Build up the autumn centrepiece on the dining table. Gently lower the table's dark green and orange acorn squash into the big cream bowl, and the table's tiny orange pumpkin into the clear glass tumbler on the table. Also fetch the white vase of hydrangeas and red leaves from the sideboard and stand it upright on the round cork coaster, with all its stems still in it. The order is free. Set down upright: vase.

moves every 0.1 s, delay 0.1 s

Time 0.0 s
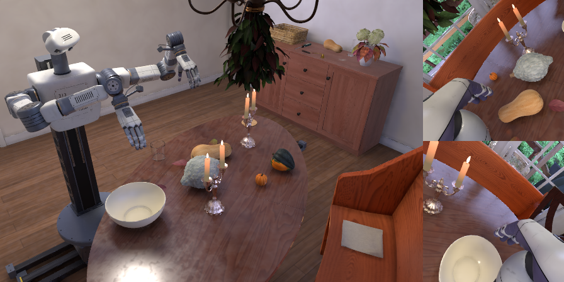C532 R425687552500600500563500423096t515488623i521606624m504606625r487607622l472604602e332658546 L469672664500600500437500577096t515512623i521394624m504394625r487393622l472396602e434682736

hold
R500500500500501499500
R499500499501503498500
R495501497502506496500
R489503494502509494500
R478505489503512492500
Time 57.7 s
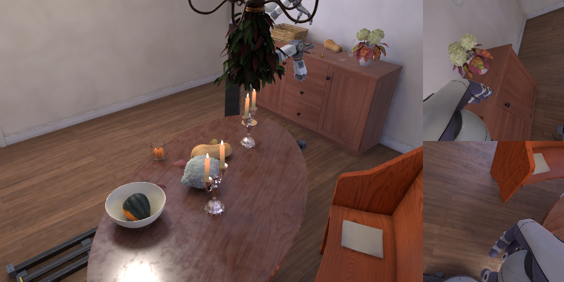C532 R655712792497586552540548422010t515529625i515564626m506544574r490541566l478539560e588675739 L689672990500600500401500511096t515512623i521394624m504394625r487393622l472396602e613683999

B551551566
B553546565
B553542563
B553539562
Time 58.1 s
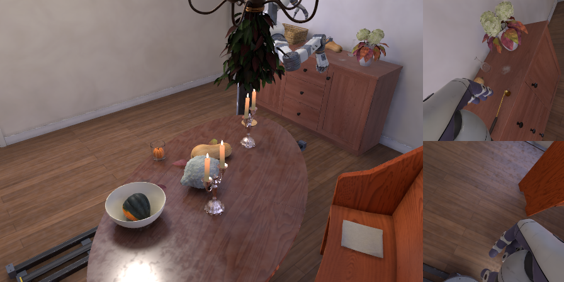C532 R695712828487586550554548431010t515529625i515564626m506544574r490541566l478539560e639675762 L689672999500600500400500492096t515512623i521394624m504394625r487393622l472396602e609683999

B553535561
B551530559
B550526557
B548523555
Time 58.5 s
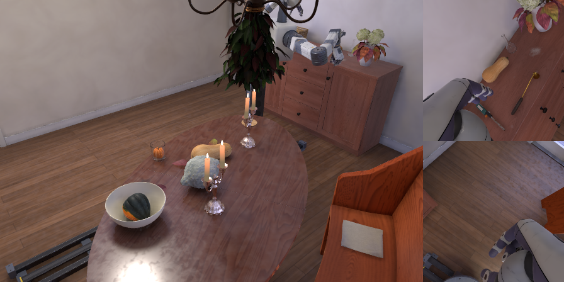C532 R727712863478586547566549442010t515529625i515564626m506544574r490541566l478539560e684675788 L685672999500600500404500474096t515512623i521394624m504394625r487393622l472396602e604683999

B545519551
B543516550
B539513546
B537511544
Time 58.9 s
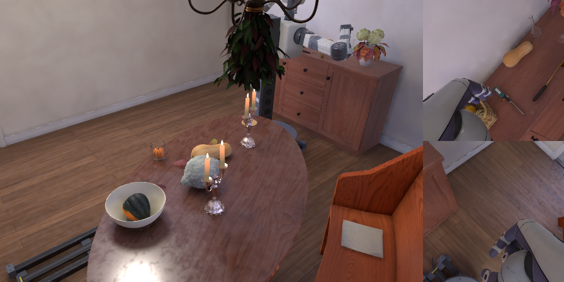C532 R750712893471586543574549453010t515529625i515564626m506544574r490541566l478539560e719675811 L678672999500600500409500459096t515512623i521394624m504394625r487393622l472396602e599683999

B533508540
B530506537
B527505534
B524504530
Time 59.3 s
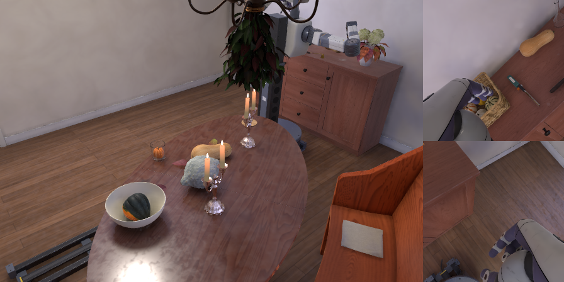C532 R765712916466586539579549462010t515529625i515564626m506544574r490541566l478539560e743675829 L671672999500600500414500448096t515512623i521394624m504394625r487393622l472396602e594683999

B521503527
B518502524
B514501520
B512501516
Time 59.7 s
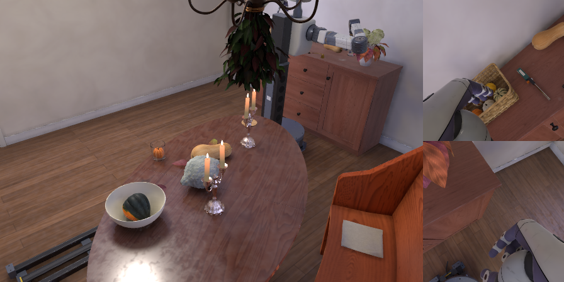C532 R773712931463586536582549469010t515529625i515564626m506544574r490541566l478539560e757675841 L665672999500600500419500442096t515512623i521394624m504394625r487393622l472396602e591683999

B509501513
B506500509
B503500505
hold
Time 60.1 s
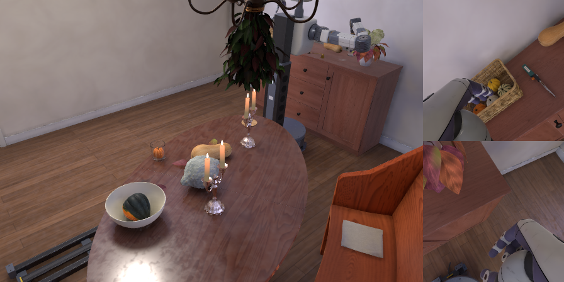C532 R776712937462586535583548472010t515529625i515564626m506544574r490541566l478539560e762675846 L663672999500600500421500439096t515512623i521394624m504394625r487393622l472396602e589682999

hold
hold
hold
hold
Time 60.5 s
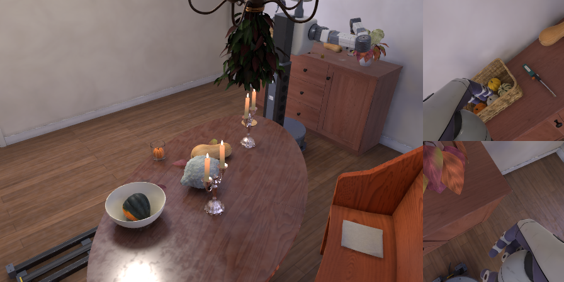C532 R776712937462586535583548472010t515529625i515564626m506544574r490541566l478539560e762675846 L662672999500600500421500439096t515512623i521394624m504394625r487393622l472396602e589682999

Rt500499500i500503500
Rt499486502i499518500m499503511r499500504
Rt499463499i499536497m498522532r498507526l501498511
Rt499447489i501553486m498561538r496539546l497517539
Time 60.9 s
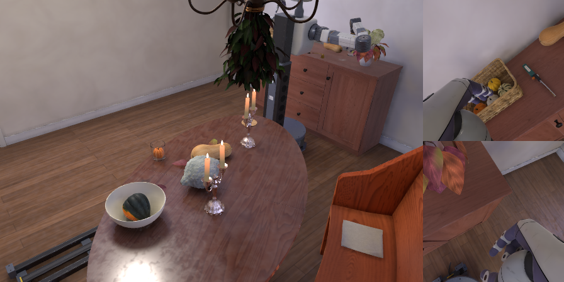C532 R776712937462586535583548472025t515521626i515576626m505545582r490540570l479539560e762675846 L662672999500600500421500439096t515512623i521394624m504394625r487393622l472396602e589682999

Rt500451481i503542485m499573522r497576536l493558540
Ri504523488m500562499r499574512l489581513
Rt501487490i504511492l492564486
Ri503506495r501517493l498530480
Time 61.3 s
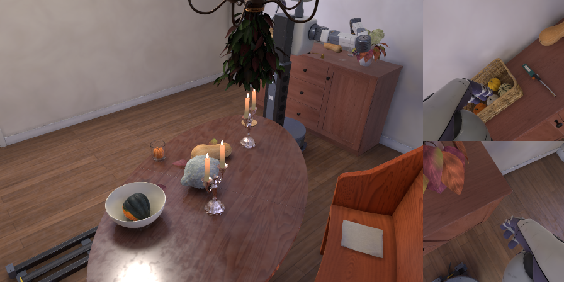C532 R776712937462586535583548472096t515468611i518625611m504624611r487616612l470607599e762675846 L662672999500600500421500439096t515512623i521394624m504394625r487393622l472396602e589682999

Rt500498497r500510494l501510489
R502502501501500499500t500505505i501496504m500496504r500501501l503499501
R506506502502499498500t500504504
R513513504505499495500t500504504i500495504m500495504
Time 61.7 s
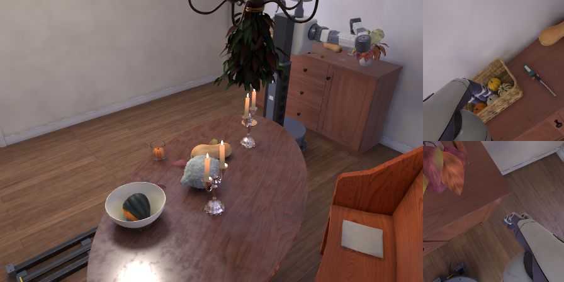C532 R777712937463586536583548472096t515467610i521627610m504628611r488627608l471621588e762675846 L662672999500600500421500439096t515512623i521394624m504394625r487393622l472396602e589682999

R520520506508498492500t500503501i500498501m500499500
R525525507511497489500t500501501i500499501m500499501
R528527507513496487500t500500499
R528527505514496487500t500503501i500497502m500498501
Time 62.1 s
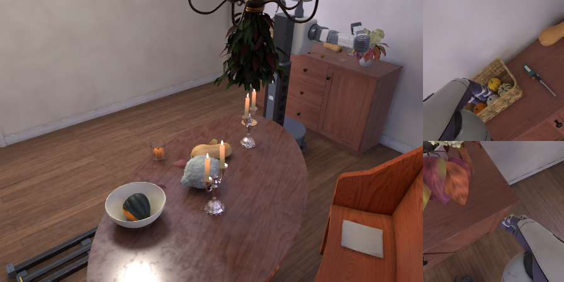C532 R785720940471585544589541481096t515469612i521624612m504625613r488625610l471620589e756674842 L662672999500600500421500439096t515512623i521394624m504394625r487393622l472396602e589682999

R525524503515496487500t500499500i500499500m500500499
R523521500515496487500t500499500i500501499m500500501
R520518498515495487500m500501500
R518516496515494488500t500499500i500501500
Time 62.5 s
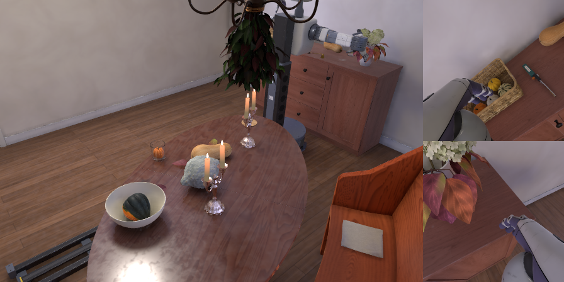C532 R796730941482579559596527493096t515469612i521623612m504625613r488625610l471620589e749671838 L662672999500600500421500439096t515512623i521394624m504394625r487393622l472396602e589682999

R516514494516494489500t500501500
R514512492516493490500t500501500
R511509491516493490500
R510508490516492491500t500499500
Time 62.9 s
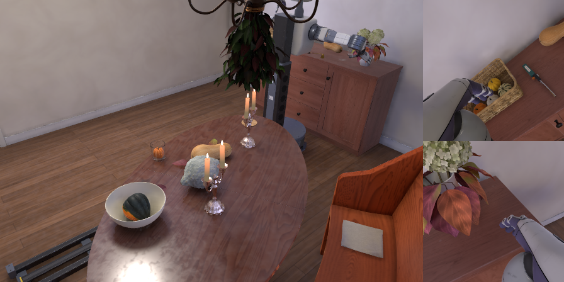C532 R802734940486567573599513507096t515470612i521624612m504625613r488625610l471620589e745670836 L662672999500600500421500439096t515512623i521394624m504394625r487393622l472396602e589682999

R510507490517491492500t500499500
R510507491516490494500
R511508493516489495500
R511511496515489496500
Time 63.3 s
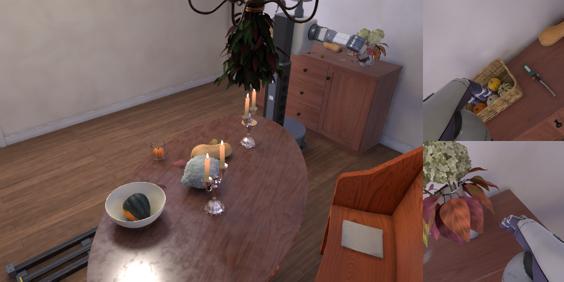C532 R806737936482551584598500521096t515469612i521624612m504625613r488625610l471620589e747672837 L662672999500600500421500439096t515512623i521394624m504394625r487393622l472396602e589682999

R512513499514488497500
R512515501513489498500
R512515504510490499500
R511513505508492499500
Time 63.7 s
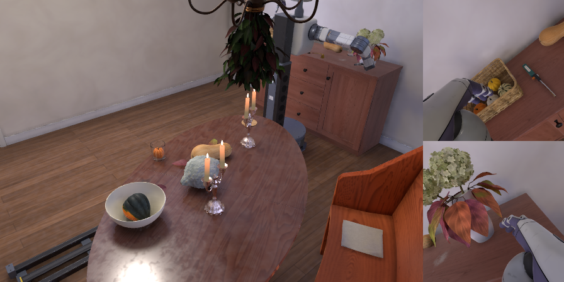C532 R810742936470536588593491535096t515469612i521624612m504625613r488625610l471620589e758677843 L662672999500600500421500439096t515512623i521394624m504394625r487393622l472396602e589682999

R508510505505494500500
R505507503503497500500
R502503502501499500500
hold
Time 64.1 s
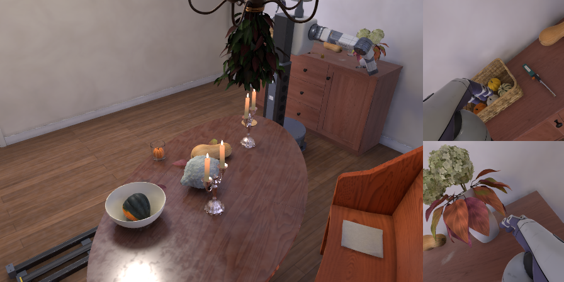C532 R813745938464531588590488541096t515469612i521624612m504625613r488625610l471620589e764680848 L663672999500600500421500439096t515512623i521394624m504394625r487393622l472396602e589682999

hold
R502504506500499500500
R505509512
R507513518500498500500
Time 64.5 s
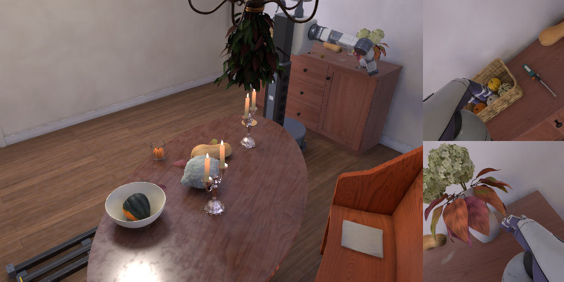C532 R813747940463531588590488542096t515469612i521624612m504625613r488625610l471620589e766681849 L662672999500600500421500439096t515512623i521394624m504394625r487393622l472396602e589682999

R508514522500498500500
R507511524500498500500
R507506524
R507502523
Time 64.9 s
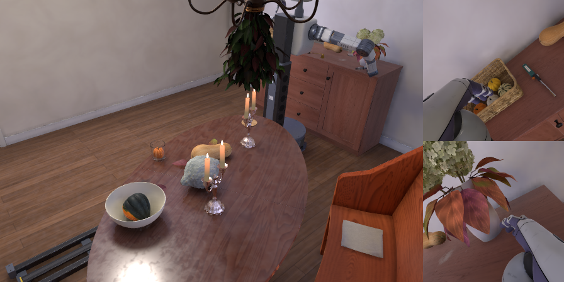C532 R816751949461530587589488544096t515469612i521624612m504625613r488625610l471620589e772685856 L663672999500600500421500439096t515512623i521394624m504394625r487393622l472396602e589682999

R507501523
R508500524
R509500524
R512500520
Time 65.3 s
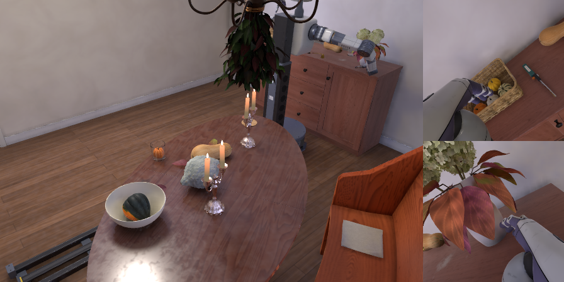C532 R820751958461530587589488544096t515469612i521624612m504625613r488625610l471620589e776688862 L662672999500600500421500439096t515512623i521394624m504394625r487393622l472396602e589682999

R516500516
R520500513
R522500510
R522500510
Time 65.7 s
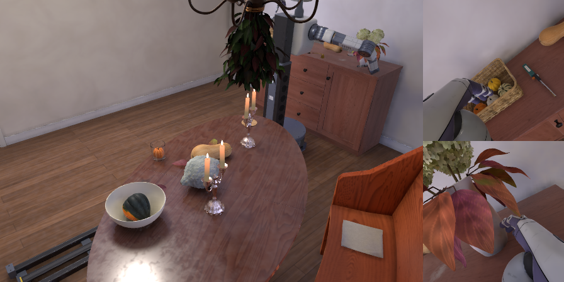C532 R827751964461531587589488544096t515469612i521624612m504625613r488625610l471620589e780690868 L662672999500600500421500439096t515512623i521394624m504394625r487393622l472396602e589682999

R521500513
R518500516
R516500518
R514500519
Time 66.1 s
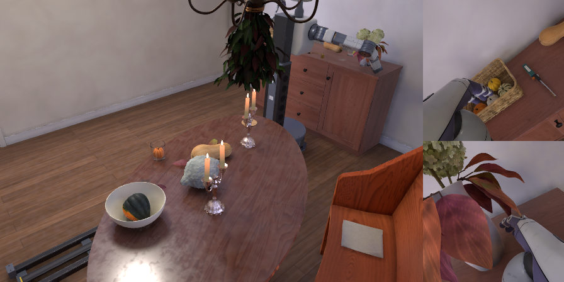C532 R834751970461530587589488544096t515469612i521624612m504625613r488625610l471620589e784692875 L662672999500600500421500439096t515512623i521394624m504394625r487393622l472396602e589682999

R512500521
R508499523500500501500
R505498523500500502500
R502496521500500504500t500501500
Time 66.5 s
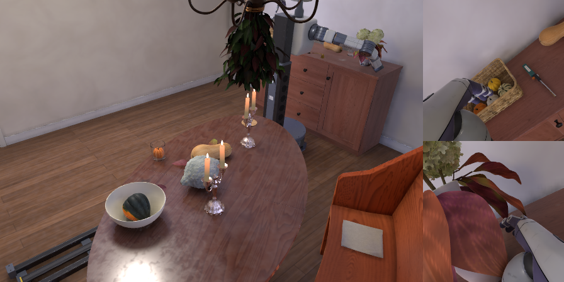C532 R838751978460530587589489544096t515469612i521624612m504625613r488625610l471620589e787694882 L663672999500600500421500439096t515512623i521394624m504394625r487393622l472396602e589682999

R501495520501500505500
R499494520501500507500
R498494519501500508500t499500500
R498494516501500507500t499500500
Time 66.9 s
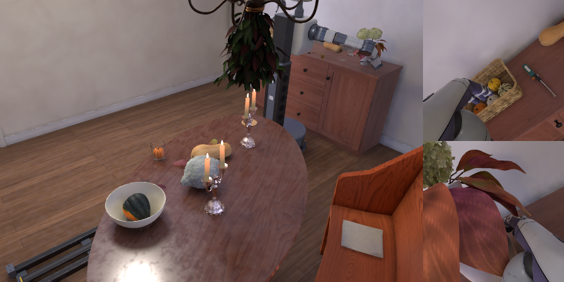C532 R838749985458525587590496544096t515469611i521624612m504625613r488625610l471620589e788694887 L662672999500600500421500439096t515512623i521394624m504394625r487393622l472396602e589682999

R498496512501500505500
Rt501501500
Rt501501501
hold
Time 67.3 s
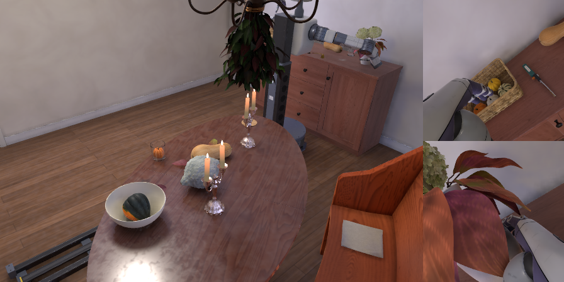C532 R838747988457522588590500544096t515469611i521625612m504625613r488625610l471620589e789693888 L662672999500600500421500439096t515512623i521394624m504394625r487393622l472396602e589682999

Ri501498501
hold
Rt501501500
hold
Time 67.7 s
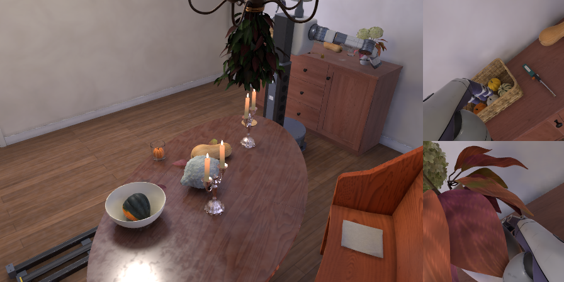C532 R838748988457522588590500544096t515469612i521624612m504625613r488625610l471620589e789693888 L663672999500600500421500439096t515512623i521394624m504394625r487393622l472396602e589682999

hold
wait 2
Rt500499499i501498500
R501501500500500499500t500498499
R503503497499500497500t499498499
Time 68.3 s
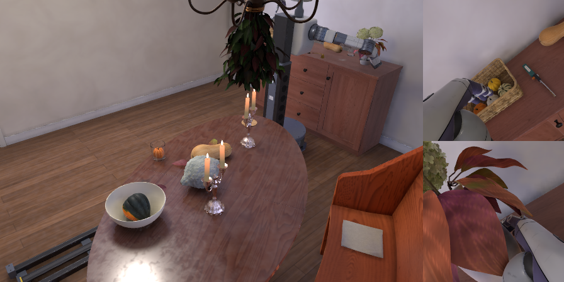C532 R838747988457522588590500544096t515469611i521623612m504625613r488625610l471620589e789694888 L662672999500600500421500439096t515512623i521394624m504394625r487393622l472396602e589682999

R504506493499500494500t499498499
R505507489499500490500i500500501
R504508486499501489500t500501501i499501500
R502506484499501488500
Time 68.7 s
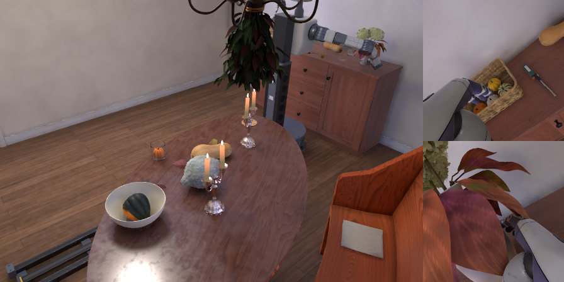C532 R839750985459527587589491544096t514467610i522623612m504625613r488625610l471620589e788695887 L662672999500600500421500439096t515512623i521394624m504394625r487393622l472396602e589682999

R498505484499501489500
R496503485500501490500
R495503486500501491500
R496502489500500493500
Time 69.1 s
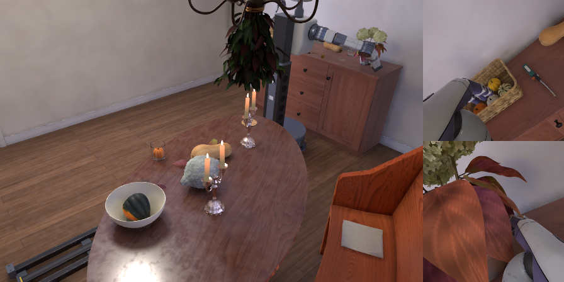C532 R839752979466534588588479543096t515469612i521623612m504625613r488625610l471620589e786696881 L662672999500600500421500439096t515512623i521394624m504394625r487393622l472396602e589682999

R498502493499500496500
R499501497
R499500500500500499500
hold
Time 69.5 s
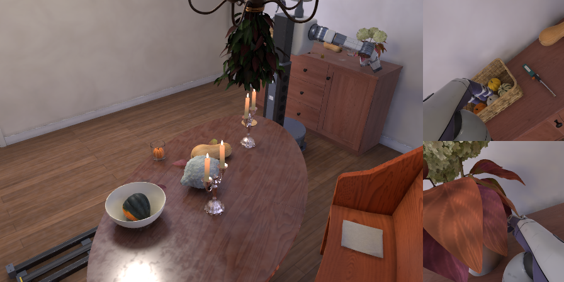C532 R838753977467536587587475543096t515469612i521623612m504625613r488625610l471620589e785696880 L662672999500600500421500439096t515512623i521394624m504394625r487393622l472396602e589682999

R500500500
hold
Rt500503502i500498502m500496503r500497503l501497503
R501500500500498500500t500502501i500501500m500499500r500496503
R503500500500496500500i500499501m500498502r500498502
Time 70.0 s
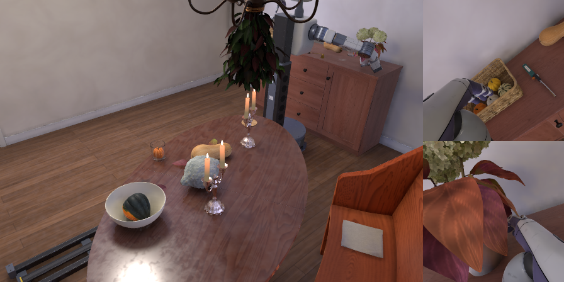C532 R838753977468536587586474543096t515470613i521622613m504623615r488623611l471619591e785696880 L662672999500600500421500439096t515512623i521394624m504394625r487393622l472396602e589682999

R506500500500492500500m500499500r500499501
R508500500500488500500t500504502i500497501m500498501
R510500501500487500500t500502502i500499501m500501500
R511501503500487500500t500501501i500499501m500500501
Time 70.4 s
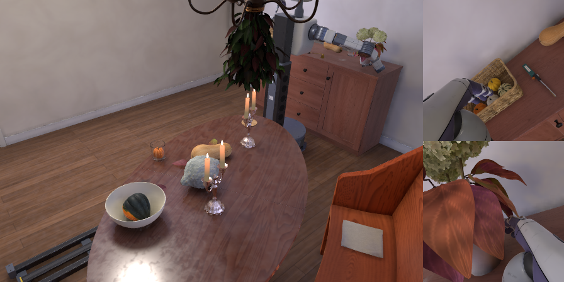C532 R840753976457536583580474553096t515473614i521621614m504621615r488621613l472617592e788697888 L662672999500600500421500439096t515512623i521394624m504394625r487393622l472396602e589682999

R511501507500489501500t500501501i500498501m500499501
R510500510499492501500t500500499i500501500m500499500
R508500513499494500500t500502501i500498501m500498501e502508537
R507499514500496499500t500499500i500500501m500499501
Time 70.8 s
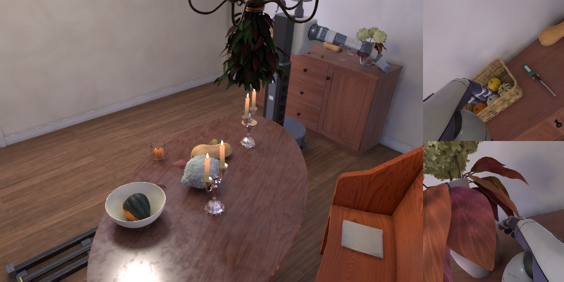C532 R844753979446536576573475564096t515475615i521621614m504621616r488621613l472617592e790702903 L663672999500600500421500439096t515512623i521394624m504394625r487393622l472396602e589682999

R505499516501497499500
R503501516
R500500516
R498500516
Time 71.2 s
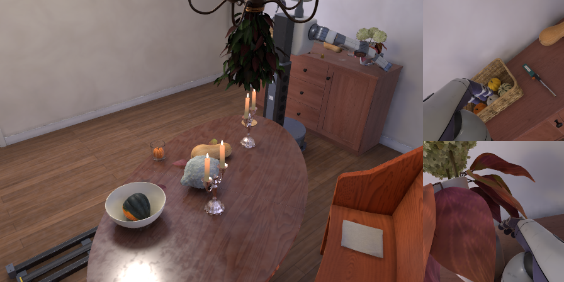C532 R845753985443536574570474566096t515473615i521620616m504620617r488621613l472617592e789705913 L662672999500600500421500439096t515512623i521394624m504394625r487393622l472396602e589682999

R497499516499500502500
R496498515499500503500
R496496513498500506500
R495495511498499509500
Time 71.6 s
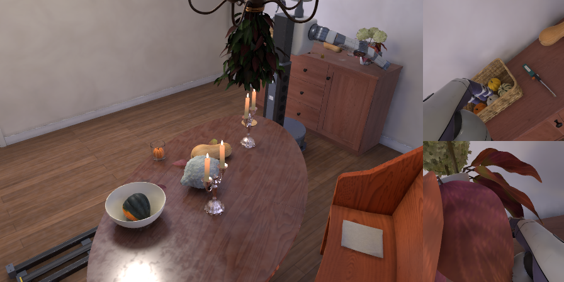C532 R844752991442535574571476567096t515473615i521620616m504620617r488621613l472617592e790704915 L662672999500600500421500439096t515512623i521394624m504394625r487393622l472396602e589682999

R495494509497499512500
R495493508497499513500
R495493507497499512500
R496494506498500511500
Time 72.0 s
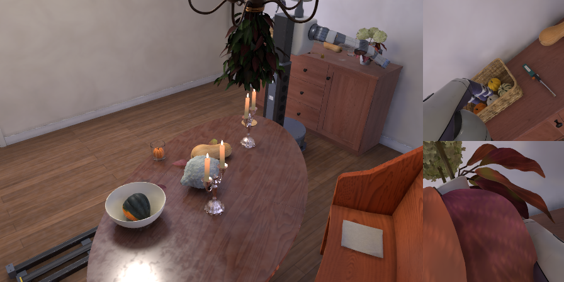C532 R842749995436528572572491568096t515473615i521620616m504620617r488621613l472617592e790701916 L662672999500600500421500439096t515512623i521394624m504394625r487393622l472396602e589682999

R497496504498500508500
R498497503499500505500
R499499501499499503500
hold
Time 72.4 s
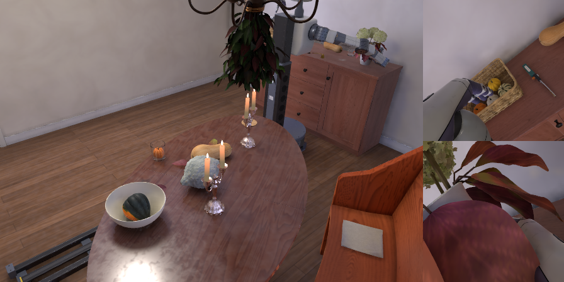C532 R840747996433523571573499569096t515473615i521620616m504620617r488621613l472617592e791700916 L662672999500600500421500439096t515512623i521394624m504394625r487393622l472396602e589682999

R500500500
hold
hold
Rt500504502i500493504m500495503r500494504l500496504
